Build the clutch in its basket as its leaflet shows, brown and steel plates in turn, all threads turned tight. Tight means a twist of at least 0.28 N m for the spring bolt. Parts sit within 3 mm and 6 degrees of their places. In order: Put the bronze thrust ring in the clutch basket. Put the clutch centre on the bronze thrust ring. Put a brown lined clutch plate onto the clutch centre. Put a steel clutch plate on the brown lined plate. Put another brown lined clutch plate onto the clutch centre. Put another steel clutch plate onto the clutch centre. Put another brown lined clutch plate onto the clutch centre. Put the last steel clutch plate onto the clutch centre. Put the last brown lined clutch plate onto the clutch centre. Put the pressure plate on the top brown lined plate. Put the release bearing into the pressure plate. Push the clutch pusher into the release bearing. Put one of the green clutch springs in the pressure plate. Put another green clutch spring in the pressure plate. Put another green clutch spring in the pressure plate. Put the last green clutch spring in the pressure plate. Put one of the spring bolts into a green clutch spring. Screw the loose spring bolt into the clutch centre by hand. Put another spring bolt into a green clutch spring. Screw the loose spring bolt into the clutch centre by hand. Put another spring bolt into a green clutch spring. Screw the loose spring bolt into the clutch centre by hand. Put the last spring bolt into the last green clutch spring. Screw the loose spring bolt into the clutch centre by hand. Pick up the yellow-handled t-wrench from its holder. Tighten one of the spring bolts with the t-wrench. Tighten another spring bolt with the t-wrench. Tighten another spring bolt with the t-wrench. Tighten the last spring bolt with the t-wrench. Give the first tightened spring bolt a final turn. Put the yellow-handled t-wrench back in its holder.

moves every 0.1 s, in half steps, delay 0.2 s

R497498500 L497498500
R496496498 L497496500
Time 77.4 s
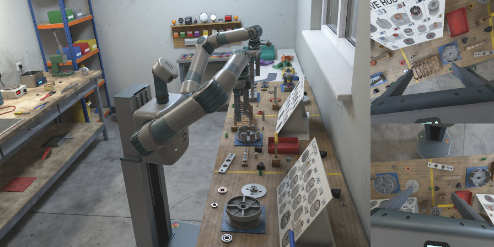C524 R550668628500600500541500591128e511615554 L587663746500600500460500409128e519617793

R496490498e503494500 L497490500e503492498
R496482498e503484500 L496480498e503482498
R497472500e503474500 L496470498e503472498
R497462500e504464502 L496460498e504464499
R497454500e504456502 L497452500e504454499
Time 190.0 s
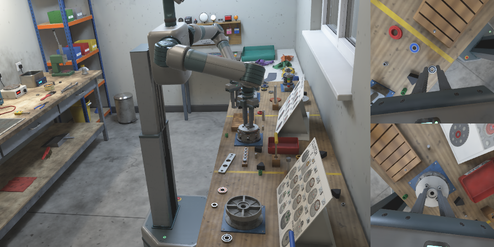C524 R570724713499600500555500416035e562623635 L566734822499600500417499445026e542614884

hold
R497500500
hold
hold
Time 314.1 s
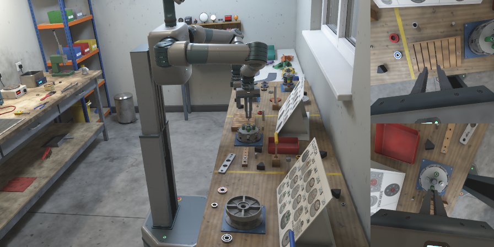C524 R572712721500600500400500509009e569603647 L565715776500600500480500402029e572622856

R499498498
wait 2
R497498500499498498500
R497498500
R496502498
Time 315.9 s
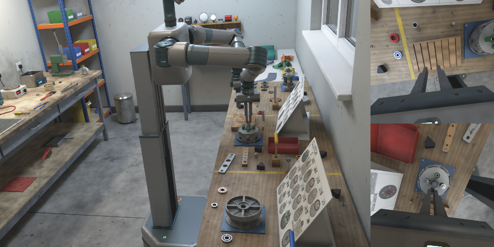C524 R572719720500600500400500508009e569608648 L565715776500600500480500402029e572622857

R497502500500634500500
R497502500500642500500e491534484
R497502500500644500500
R497502500500644500500
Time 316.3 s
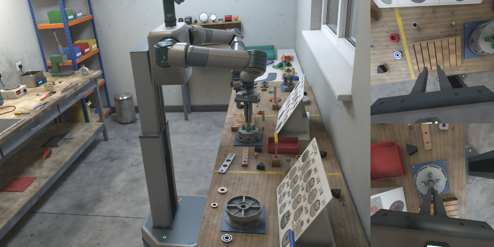C524 R572719720500600499419500558009e568611646 L565715776500600500480500402029e572622857

R497502500500644500500
R497502500500644500500
R499502498500644500500
R499502498502644499500
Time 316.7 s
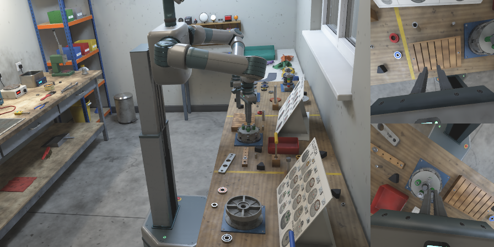C524 R572719721500600499491501600009e566617644 L565715776500600500480500402029e572622857

R499502498502644499500
R499502498502644499500
R499502498500644500500e483544490
R499502498500644500500
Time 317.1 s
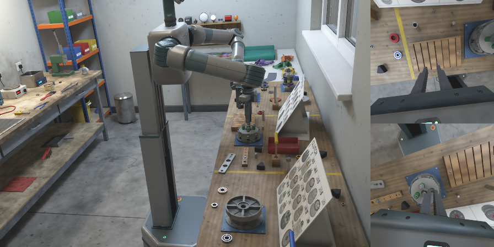C524 R572719721500600500569500572009e563625641 L565715776500600500480500402029e572622857

R499500498500644500500
R499500498500644500500
R499500498500644500500
R499500498500644500500
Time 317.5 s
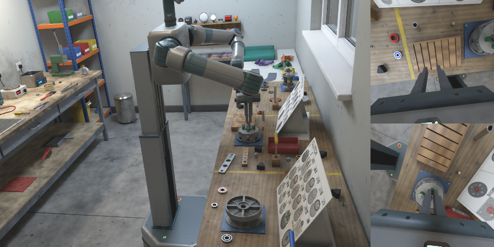C524 R572719721500600500599500484009e559635638 L565715776500600500480500402029e572622857

R499500498502644499500
R499500498502644499500
R499500498502644499500
R498498497500642500500e474550504
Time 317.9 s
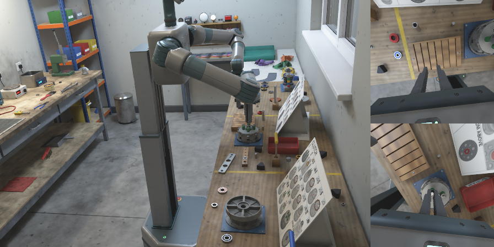C524 R572719721500600501552500414009e555645637 L565715776500600500480500402029e572622857

R498498497500642500500
R498498497500642500500
R496498498500642500500
R497498500500634500500
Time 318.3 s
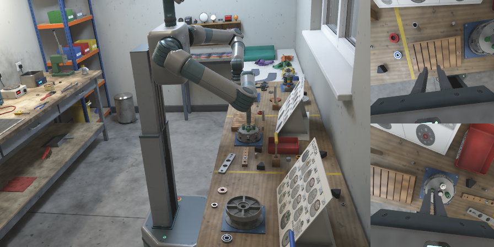C524 R572719720500600500479500402009e551652638 L565715776500600500480500402029e572622857

R497498500500594500500
R497498500500550500500
hold
hold
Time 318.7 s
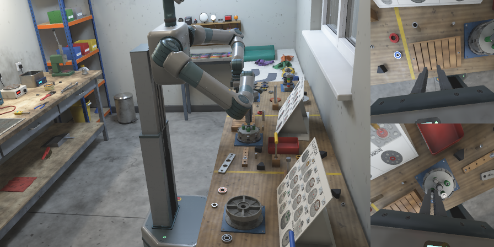C524 R572719720500600500420500439009e545661640 L565715776500600500480500402029e572622857

hold
R497498500500500500510
hold
hold
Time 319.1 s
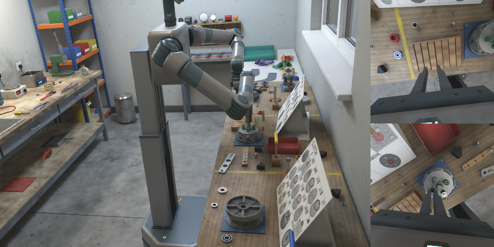C524 R572719720500600500418500442019e545662641 L565715776500600500480500402029e572622857

hold
R498498497500492500500
R498496497500450500500
R499496498500404500500
R499496498500370500500
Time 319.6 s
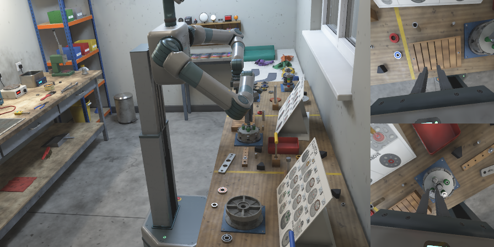C524 R572719720500600500419500442019e545662641 L565715776500600500480500402029e572622857

R497496500500360500500
R497498500500356500500
R497498500502356499500
R497498500501354502500
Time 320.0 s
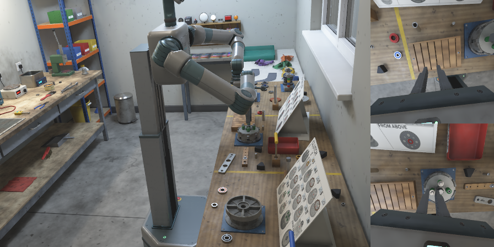C524 R572719720500600500471500404019e550654639 L565715776500600500480500402029e572622857

R497498500501356502500e531438495
R497498500501356502500
R497498500501356502500
R496496498500356500500
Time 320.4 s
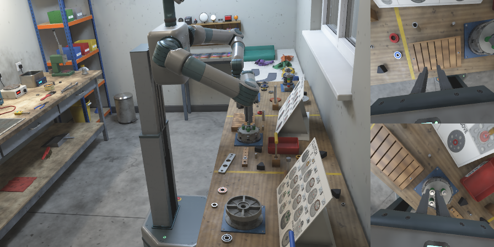C524 R572719721500600500555500417019e555644638 L565715776500600500480500402029e572622857

R496496498500354500500
R496498498500354500500
R497498500501354502500
R497498500501356502500
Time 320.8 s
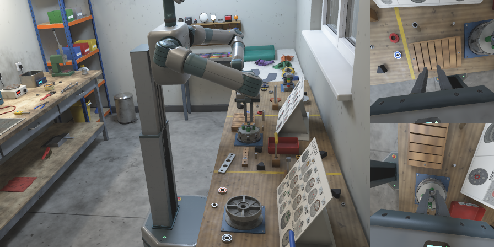C524 R572719721500600500600500499019e561632639 L565715776500600500480500402029e572622857

R496498498501356502500
R496498498500356500500e518452514
R496498498500356500500
R499496498500356500500
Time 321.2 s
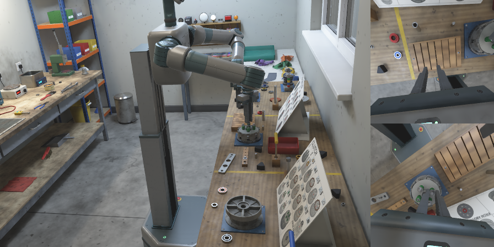C524 R572719721499600500565500576019e564625641 L565715776500600500480500402029e572622857

R498498497500356500500
R498498497501356502500
R498498497500354500500
R499498498500354500500
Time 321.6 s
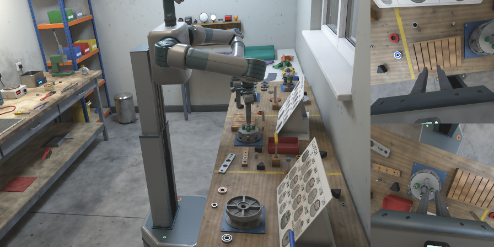C524 R572719721500600499495501600019e566619643 L565715776500600500480500402029e572621856

R496498498500362500500
R498498497500404500500
R496498498500450500500
hold
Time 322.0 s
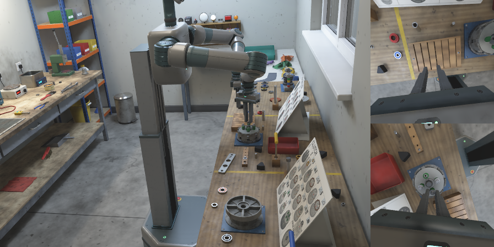C524 R572719720500600499420500560019e568612646 L565715776500600500480500402029e572622856

hold
R499498498
R499498498500502500481
hold
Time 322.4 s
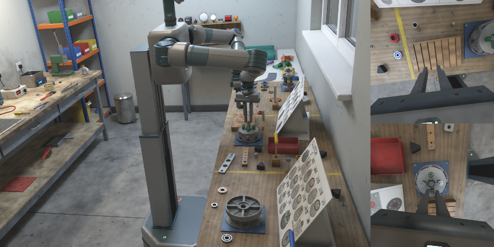C524 R572719720500600499409500541019e568611646 L565715776500600500480500402029e572621856

hold
hold
R497498500500508500500
R497498500500548500500e499508498
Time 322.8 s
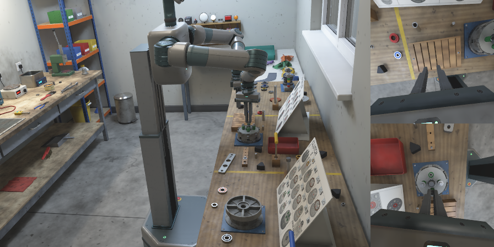C524 R572719720500600499409500542009e568611646 L565715776500600500480500402029e572621856

R498498501500594500500
R498498501500628500500
R498498501500642500500
R498498501502644499500
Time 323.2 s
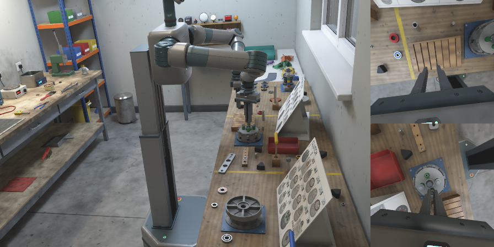C524 R572719720500600499428500570009e568612646 L565715776500600500480500402029e572622857

R501498502502646499500
R501498502502644499500
R501498502500646500500
R503498500500644497500e485540486
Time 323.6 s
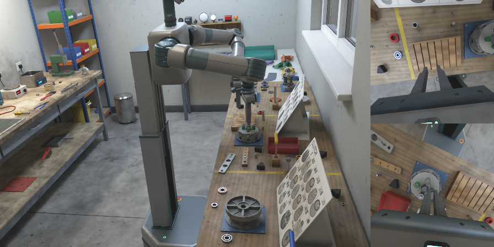C524 R572719721499600499507501600009e566619643 L565715776500600500480500402029e572622857

R503498500500646497500
R502498499500644497500
R502498499502646499500
R503498498502646499500
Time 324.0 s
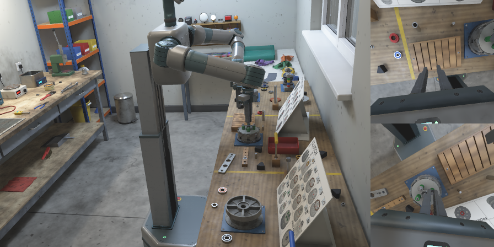C524 R572719721499600500581501559009e563626641 L565715776500600500480500402029e572622857

R503500498502646499500
R502500496499644498500e480544492
R502500496499644498500
R500500497499644498500
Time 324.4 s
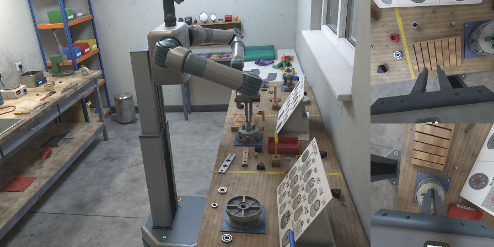C524 R572719721499600501597501476009e559635638 L565715776500600500480500402029e572622857

R499500496499646498500
R499500496499646498500
R499500496499646498500
R498500497500644500500
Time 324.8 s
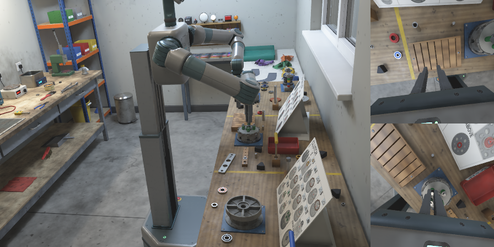C524 R572719721500600500544500410009e556643638 L565715776500600500480500402029e572622857

R498500497500644500500
R498500497500644500500
R498500497499638498500e469552512
R496500498499598498500
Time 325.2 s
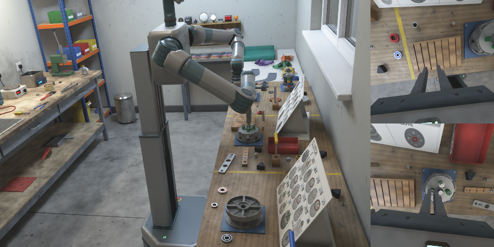C524 R572719720500600500460500408009e550654638 L565715776500600500480500402029e572622857

hold
hold
hold
hold
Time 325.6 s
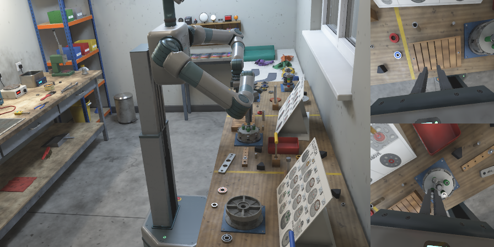C524 R572719720500600500419500442009e546661640 L565715776500600500480500402029e572622857

R499498498500500500510
hold
hold
hold
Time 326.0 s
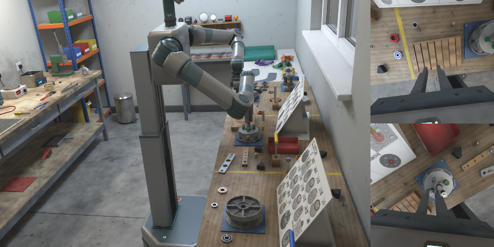C524 R572719720500600500418500442019e546661640 L565715776500600500480500402029e572622856

R497498500500474500500
R497498500500428500500
R499498498502386499500
R499498498502362499500
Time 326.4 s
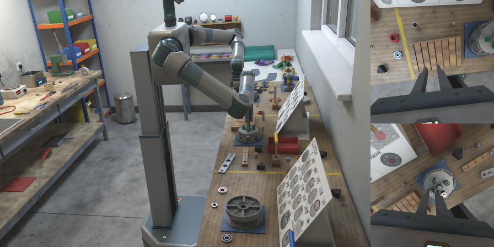C524 R572719720500600500423500436019e546661640 L565715776500600500480500402029e572622856

R499498498500356500500
R499498498500356500500
R497498500500356500500
R497498500501356502500
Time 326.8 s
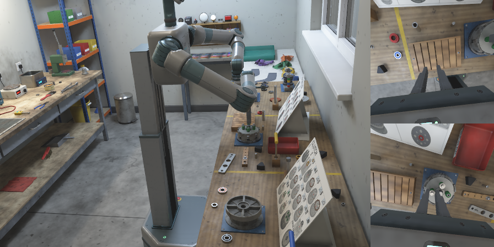C524 R572719720501600500493500400019e551652638 L565715776500600500480500402029e572622857

R497498500501354502500
R498498501501354502500
R498498501500356500500e527442503
R497498500500356500500
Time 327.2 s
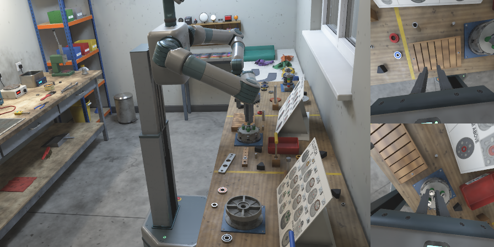C524 R572719720500600500572500430019e556642638 L565715776500600500480500402029e572622857

R497498500500356500500
R496498501501356502500
R496498501501356502500
R496498498501356502500
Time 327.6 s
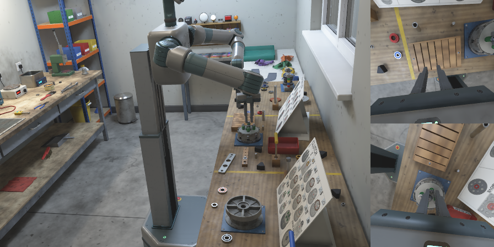C524 R572719721500600500599500510019e561633639 L565715776500600500480500402029e572622857

R496498498500354500500
R496496498500354500500
R494496499500354500500
R495498496500356500500e516454518
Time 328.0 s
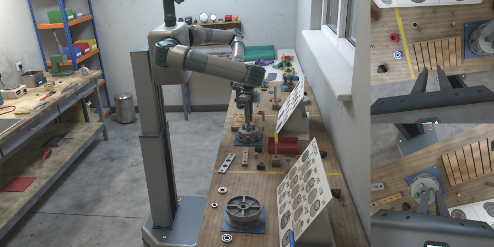C524 R572719721500600500547500588019e564623642 L565715776500600500480500402029e572622856

R495498496500356500500
R498498497501356502500
R496498498501356502500
R498498497500356500500
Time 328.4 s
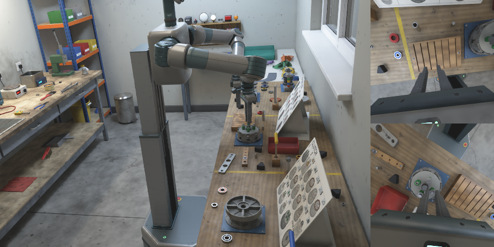C524 R572719721500600500473500596019e566617644 L565715776500600500480500402029e572622856

R498498497500380500500
R498498497500426500500
hold
hold
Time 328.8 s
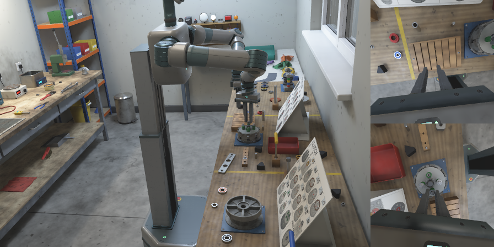C524 R572719720500600499412500548019e568611646 L565715776500600500480500402029e572622856

hold
hold
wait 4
R496498498500500500481
hold
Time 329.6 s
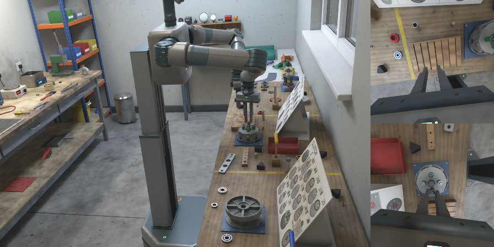C524 R572719720500600499409500542019e568610647 L565715776500600500480500402029e572622856

hold
hold
R496498498500526500500
R497498500499572498500
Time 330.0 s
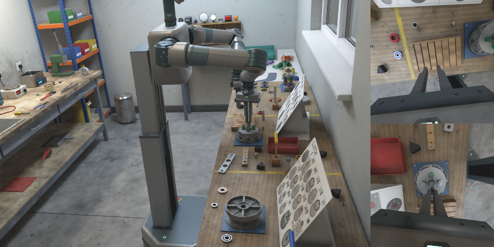C524 R572719720500600499409500542009e568610647 L565715776500600500480500402029e572622856

R497498500499616498500
R497498500500638500500e491532484
R497498500502644499500
R497498500502644499500
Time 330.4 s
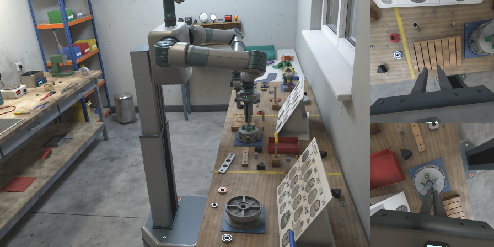C524 R572719720500600499428501570009e568613646 L565715776500600500480500402029e572622856

R497498500500644500500
R499498498500644500500
R499498498500646500500
R499498498500646500500
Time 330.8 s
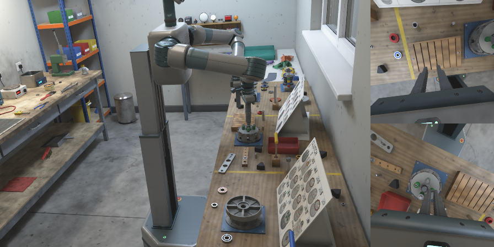C524 R572719721499600500517501598009e565621642 L565715776500600500480500402029e572622857

R499498498500646500500
R499500498500644500500
R499500498499644498500
R499498498499644498500e481544491
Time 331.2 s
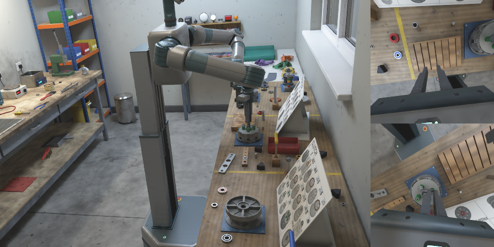C524 R572719721499600500587501550009e562630639 L565715776500600500480500402029e572622857

R499498498499644498500
R499498498500646500500
R499500498500646500500
R498498497500646500500
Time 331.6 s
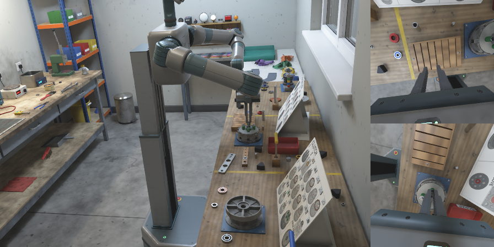C524 R572719721499600500597501476009e559636638 L565715776500600500480500402029e572622857

R498498497499644498500
R498498497499644498500
R498500497499644498500
R498500497500644500500e470552507
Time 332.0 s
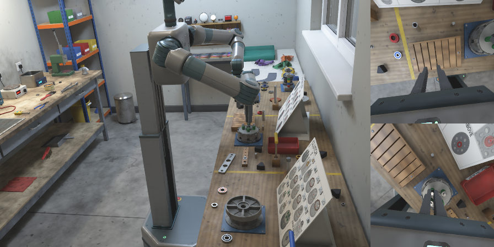C524 R572719720500600500534500406009e553648638 L565715776500600500480500402029e572622857

R496498498500644500500
R496498498500646500500
R496498498499620498500
R496498498500572500500
